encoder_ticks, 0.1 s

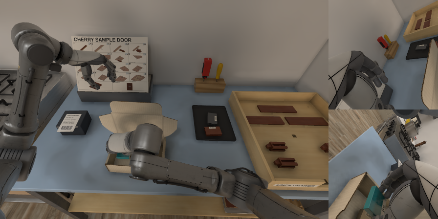R joints 38 7 -66 116 19 -75 -3, 454 192 114, 38 6 -92, 4 100 7, 43, tips 13 18 134, 25 78 136, 7 76 135, -11 71 131. L joints 36 39 3 122 68 -98 0, 614 266 324, 12 -12 -99, -69 70 -17, 45, tips 14 -20 134, 25 -81 135, 6 -81 135, -11 -82 131. Torso joints 768. Base. Camera 137 8 670, 71 5 -70, 7 -100 0
2476,2128,1302,3365,2267,1197,2008,43,13,18,134,25,78,136,7,76,135,-11,71,131,2456,2495,2077,3431,2817,935,2051,45,14,-20,134,25,-81,135,6,-81,135,-11,-82,131,768,0,0,2048

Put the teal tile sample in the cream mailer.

2471,2130,1299,3360,2264,1206,2005,28,13,37,131,24,66,133,7,71,134,-11,71,131,2456,2496,2077,3430,2817,935,2050,44,14,-20,134,25,-81,135,6,-81,135,-11,-82,131,768,0,0,2048
